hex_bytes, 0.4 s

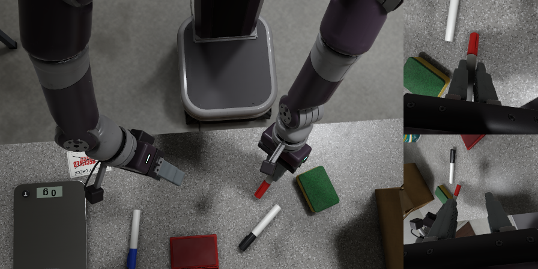R -67 783 44, 55 78 -29, -76 61 22, 46. L 165 905 59, -7 89 -45, -71 27 65, 15. Camera 968, 0 99 16, 100 0 0

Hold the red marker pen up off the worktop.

8048057FF80080080082BB17A7D8D0662A6E6A0FFF
